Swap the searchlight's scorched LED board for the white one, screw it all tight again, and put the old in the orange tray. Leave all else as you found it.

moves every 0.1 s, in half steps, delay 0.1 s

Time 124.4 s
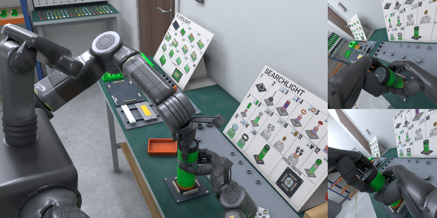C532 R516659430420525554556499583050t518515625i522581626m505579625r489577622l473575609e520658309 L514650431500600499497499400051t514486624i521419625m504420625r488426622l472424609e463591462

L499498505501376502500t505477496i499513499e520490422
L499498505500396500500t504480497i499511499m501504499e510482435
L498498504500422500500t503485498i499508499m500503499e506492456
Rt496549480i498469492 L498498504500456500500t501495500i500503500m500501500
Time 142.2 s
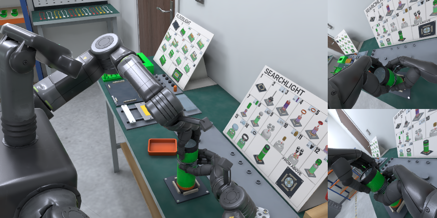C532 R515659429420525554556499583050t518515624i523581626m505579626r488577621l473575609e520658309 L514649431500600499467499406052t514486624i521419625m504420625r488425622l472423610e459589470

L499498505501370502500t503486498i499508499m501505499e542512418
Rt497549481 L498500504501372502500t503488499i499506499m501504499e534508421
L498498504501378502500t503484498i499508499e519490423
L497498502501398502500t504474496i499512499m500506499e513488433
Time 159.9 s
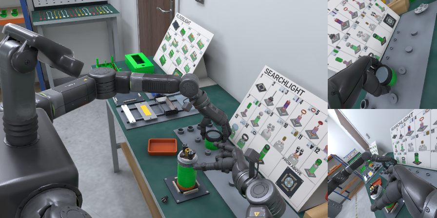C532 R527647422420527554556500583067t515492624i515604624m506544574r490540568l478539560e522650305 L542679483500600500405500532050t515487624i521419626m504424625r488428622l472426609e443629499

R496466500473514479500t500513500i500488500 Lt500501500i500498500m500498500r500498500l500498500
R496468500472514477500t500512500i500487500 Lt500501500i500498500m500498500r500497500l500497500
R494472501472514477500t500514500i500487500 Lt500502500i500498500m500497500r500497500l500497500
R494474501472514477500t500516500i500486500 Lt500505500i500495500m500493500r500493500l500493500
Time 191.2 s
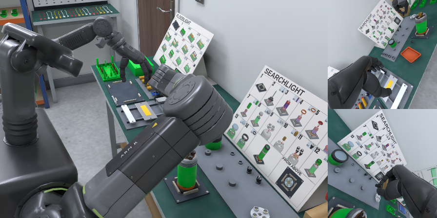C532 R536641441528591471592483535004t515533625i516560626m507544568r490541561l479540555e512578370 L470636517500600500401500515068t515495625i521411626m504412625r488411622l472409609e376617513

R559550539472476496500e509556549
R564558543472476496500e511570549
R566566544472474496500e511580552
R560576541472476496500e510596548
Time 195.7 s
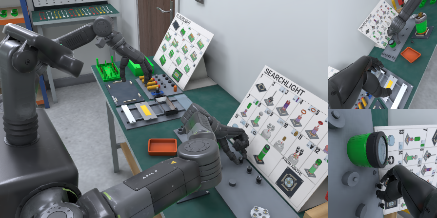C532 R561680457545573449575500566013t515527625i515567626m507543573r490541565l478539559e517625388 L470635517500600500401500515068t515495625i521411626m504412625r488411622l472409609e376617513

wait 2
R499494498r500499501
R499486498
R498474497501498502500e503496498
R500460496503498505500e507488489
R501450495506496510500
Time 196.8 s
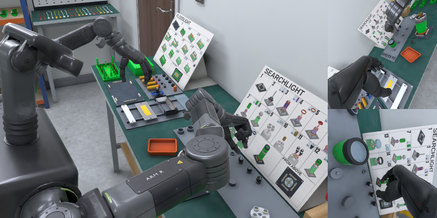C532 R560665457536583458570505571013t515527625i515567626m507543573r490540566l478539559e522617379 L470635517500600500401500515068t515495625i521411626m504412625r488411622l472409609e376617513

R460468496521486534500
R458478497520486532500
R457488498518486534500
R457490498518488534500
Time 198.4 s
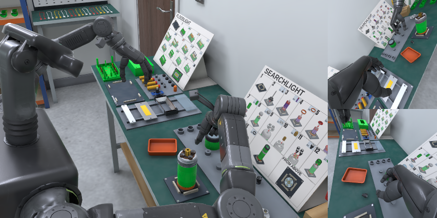C532 R523660458454589508528506596013t515527625i515567626m507543573r490540566l478539559e530641355 L470636517500600500401500515068t515495625i521411626m504412625r488411622l472409609e376617514

R465560481517488527500
R467562480512492521500
R472552484507496512500
R479536489
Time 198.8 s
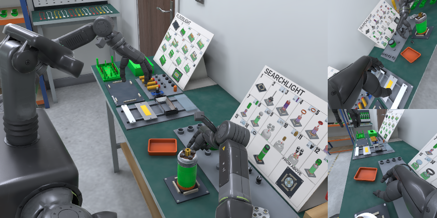C532 R516672455439578513520500598013t515527625i515567626m507543573r490540566l478539559e528654349 L470635517500600500401500515068t515495625i521411626m504412625r488411622l472409609e376617514

R487520494
R492512495
hold
hold
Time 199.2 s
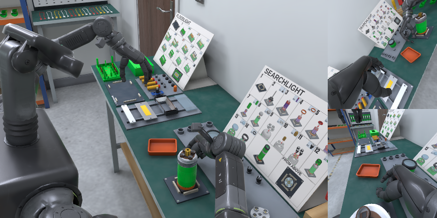C532 R514676454438578513520500598013t515527625i515567626m507543573r490540566l478539559e527656348 L470635517500600500401500515068t515495625i521411626m504412625r488411622l472409609e376617514

hold
R501506497
R501514497
R498524497
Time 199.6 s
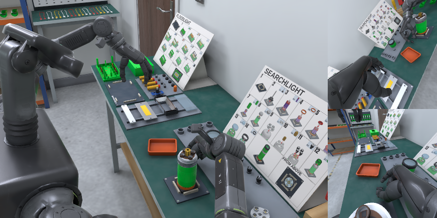C532 R514678454438578513520500598013t515527625i515567626m507543573r490540566l478539559e527656348 L470636517500600500401500515068t515495625i521411626m504412625r488411622l472409609e376617514

R498524497
R499522498
R499516498
R499512498
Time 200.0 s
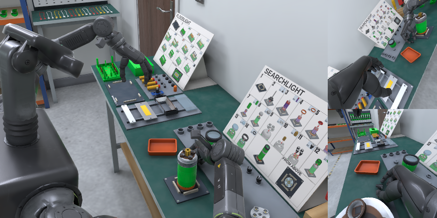C532 R514682454438578513520500598013t515527625i515567626m507543573r490540566l478539559e526658348 L470636517500600500401500515068t515495625i521411626m504412625r488411622l472409609e376617514

R501506497
hold
R499502498498500501500
Rt499501499i500500499
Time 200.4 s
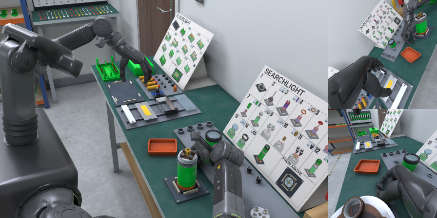C532 R514683454438578513520500598013t516526625i515567626m507543573r490540566l478539559e526659348 L470635517500600500401500515068t515495625i521411626m504412625r488411622l472409609e376617514

Rt499506500i501494500
R500502496i500495500
hold
Rt499506500i500494500
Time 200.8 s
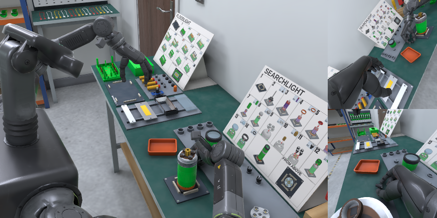C532 R514683454438577513520500598007t516531625i515563626m507543574r490540566l478539559e526659348 L470636517500600500401500515068t515495625i521411626m504412625r488411622l472409609e376617514

Rt499505499i501494499r500500499
Rt499505498i501493498m500501498r500500497l501500498
Rt499506498i501492498m500500497
R498502497r500500497l501500497
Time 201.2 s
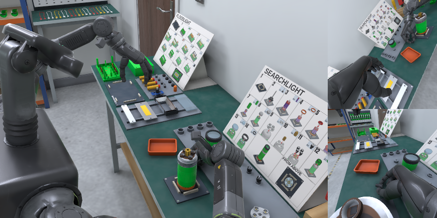C532 R514683454438577513520500598004t516533624i516560626m507544572r490540564l479539558e526659348 L470636517500600500401500515068t515495625i521411626m504412625r488411622l472409609e376617514

Rm500500497r500501498
hold
Rm500501498r500501498l500501499
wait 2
R498494497
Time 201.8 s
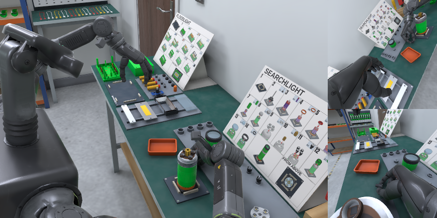C532 R514683454438577513520500598004t516533625i516560626m507544569r490541561l479540555e526659348 L470635517500600500401500515068t515495625i521411626m504412625r488411622l472409609e376617514

R501484497
R502470499
R504454500
R513438506500500496500
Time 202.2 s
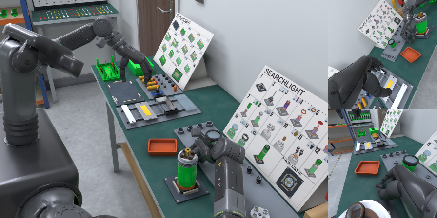C532 R514679455438577512520500598004t515533625i516560626m507544569r490541561l479540555e527656349 L470636517500600500401500515068t515495625i521411626m504412625r488411622l472409609e376617514

R525426510495502489500
R531430516491506477500t502506499
R531442516487508471500
R531454516485510464500
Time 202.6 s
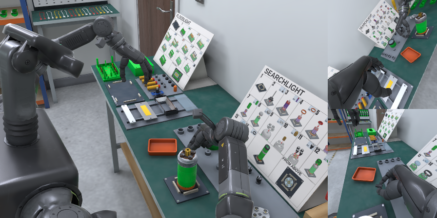C532 R520666458449586510523503597004t516532625i516560626m507544569r490541561l479540555e530645354 L470635517500600500401500515068t515495625i521411626m504412625r488411622l472409609e376617514

R533462515484510463500
R533470512484510463500
R532476511485508464500i500495499
R534484510485508464500i500496499
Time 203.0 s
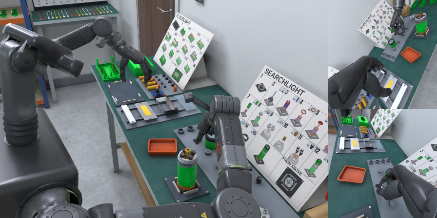C532 R528660461473596502531506595004t516533625i516560626m507544569r490541561l479540555e530633360 L470636517500600500401500515068t515495625i521411626m504412625r488411622l472409609e376617514

R534488510485510464500t500505499
R533494508486510462500m500499501r500500501l500500501
R533498508484510463500t500504499i501496499
R532502506485508464500m500500502r500500502
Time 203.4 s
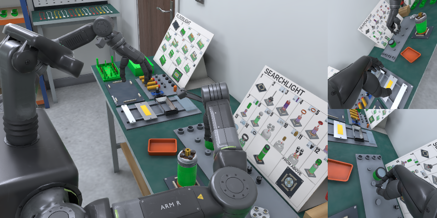C532 R536660463498600493539507592004t516533625i515560626m507543569r490541562l479540556e529625366 L470635517500600500401500515068t515495625i521411626m504412625r488411622l472409609e376617514

R535502507485508464500t500504499l500499501
R536504506484508463500
R536504506484510463500i500497499m499500501
R536508506484510463500t500503499r500500501l501500501
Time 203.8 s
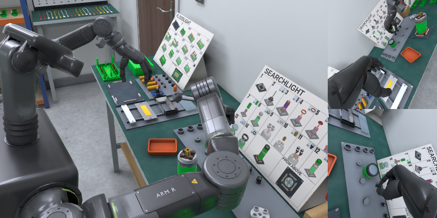C532 R543660464519597483545507589004t516533625i516560626m507544571r490541563l478539557e527622371 L470635517500600500401500515068t515495625i521411626m504412625r488411622l472409609e376617514

R538512509487510463500
R540522508485508464500m500500501
R538534509485508464500t500505499i501496499
R531550509488508470500t500507498i501494498m500500499r500500499l500500499
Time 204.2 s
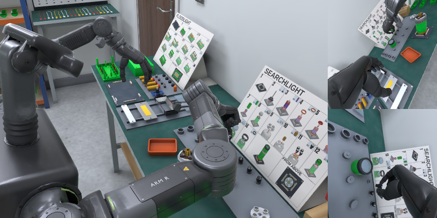C532 R553665466543585470553503585005t516532625i516560626m506544572r490541564l479539558e522620380 L470635517500600500401500515068t515495625i521411626m504412625r488411622l472409609e376617514

R522562510491506477500m500500498r500500498
R515556505494502487500m500500497l500501498
R508538502r499500498
R504520500502500499500
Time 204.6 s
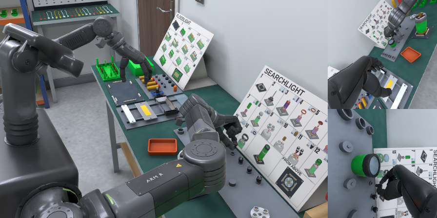C532 R557675468551578465555501583004t516533625i516560626m506544569r490541562l479540556e519625385 L470636517500600500401500515068t515495625i521411626m504412625r488411622l472409609e376617514

R502510499m500500499l500500499
hold
hold
hold
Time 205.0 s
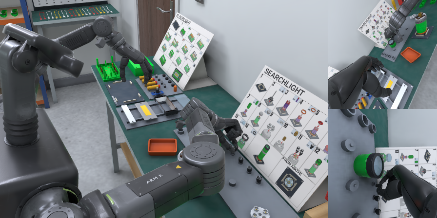C532 R558677468551579465556500583004t516533625i516560626m506544569r490541561l478540555e519626385 L470635517500600500401500515068t515495625i521411626m504412625r488411622l472409609e376617514

R499498498
R499502498
R498506501
R497510502
R498510501
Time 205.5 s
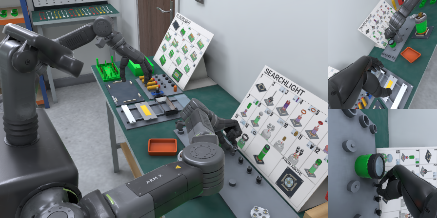C532 R558678468551579466555500583004t516533625i516560626m506544569r490541561l478540555e519627386 L470635517500600500401500515068t515495625i521411626m504412625r488411622l472409609e376617514

R499510498
R498506497
R498506497
hold
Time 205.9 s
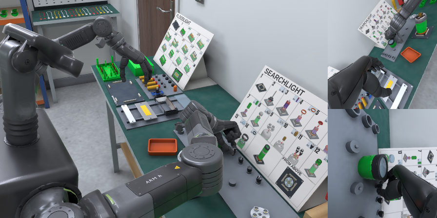C532 R557680469551579466555500583004t515533625i516560626m506544569r490541561l478540555e518628386 L470635517500600500401500515068t515495625i521411626m504412625r488411622l472409609e376617513

R501496497t502507499r500501499
R501496497
hold
hold
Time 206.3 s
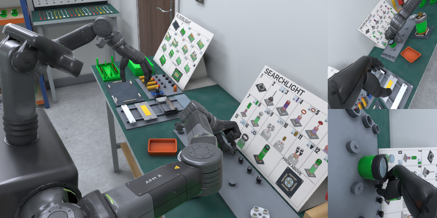C532 R557680469551579466555500583004t515533625i516560626m506544569r490541560l478540555e518628386 L470636517500600500401500515068t515495625i521411626m504412625r488411622l472409609e376617514

hold
hold
Rt501505499i500496499
Rt500501500i500499500
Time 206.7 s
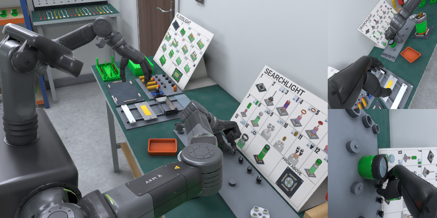C532 R557680469551579466556500583004t515533625i516560626m506544569r490541560l478540555e518628386 L470635517500600500401500515068t515495625i521411626m504412625r488411622l472409609e376617514

Rt500499500i500501500
R501498497t500499500i500502500
Rt500498500i500502500
Rt501498500i500503500
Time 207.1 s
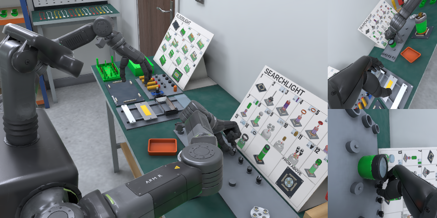C532 R557680469551579465556500583007t515531625i516562626m506544569r490541560l478540555e518628386 L470636517500600500401500515068t515495625i521411626m504412625r488411622l472409609e376617514

Rt500494500i499506500m500500501r500500501l500500501
Rt500496499i499504499m500499503r500500502l500500502
Rm500499504
Rt500500499r500500502l500500502
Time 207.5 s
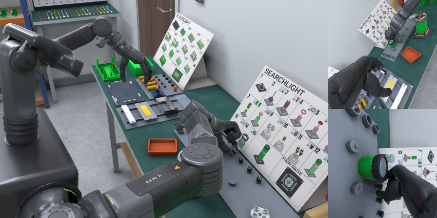C532 R557680469551579466556500583013t515527625i515566625m506543572r490541562l478540557e518628386 L470635517500600500401500515068t515495625i521411626m504412625r488411622l472409609e376617514

Rm500500502r500500502
Rm500500502r500500502l500500502
Rr500500502
Rl501500501
R500496496r500499501l501499501
R500486496r500499501
R501474497501500502500
